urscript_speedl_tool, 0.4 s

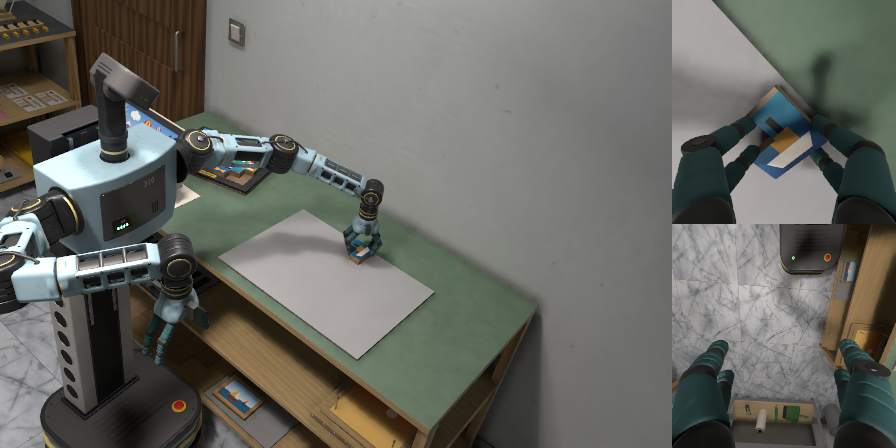R -186 1010 901, 0 100 0, 57 0 82, 112, tips 19 -66 131, 19 66 131, -19 66 131, -19 -66 131. L 268 1267 1585, 0 100 0, 99 0 10, 55, tips 19 35 131, 19 -36 131, -19 -36 131, -19 37 131. Base. Camera 1301, 9 59 80, 99 -15 0

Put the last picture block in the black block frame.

speedl(in_tool([0.000, 0.000, 0.000, 0.00, 0.00, 0.00]), a=5) # right
rq_move(0) # right
set_thumb([0.000, 0.000, 0.000]) # right
set_index([0.000, 0.000, 0.000]) # right
set_middle([0.000, 0.000, 0.000]) # right
set_ring([0.000, 0.000, 0.000]) # right
speedl(in_tool([0.001, 0.000, -0.015, 0.00, 0.00, 0.00]), a=5) # left
rq_move(164) # left
set_thumb([0.000, 0.000, 0.000]) # left
set_index([0.000, 0.000, 0.000]) # left
set_middle([0.000, 0.000, 0.000]) # left
set_ring([0.000, 0.000, 0.000]) # left
set_base([0.000, 0.000, 0.000])
